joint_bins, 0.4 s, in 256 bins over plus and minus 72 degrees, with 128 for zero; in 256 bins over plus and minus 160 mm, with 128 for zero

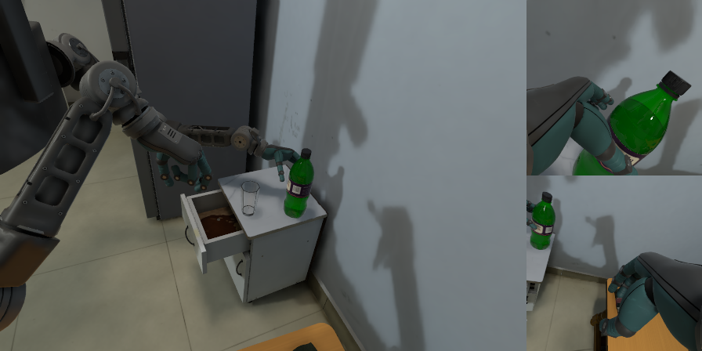R joints 61 45 -37 124 53 -109 52, 496 -198 368, 0 0 -100, 100 -1 0, 43, tips 15 17 124, 24 75 126, 6 76 125, -10 41 66. L joints 33 12 -17 70 26 -29 67, 777 150 157, 52 -75 -41, -82 -57 -1, 96, tips 15 12 123, 21 -106 124, 4 -106 125, -13 -107 122. Torso joints 55. Base. Camera 637 -669 766, 3 79 -61, 100 3 9

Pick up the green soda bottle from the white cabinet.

128 128 128 128 128 128 128 114 128 128 128 128 128 128 128 128 128 128 128 128 134 123 125 115 126 134 129 255 128 128 128 128 128 128 128 128 128 128 128 128 127 128 128 128
